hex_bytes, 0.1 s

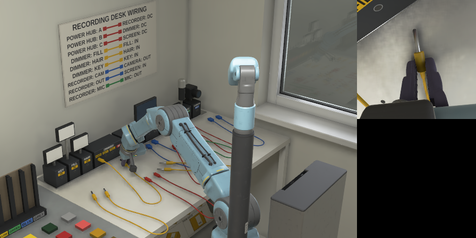R -219 1138 2059, -24 89 38, 85 0 53, 12. Base. Camera 1155, 0 41 91, 100 -1 0

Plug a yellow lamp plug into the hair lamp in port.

84F7F7760800800800FFF800800800
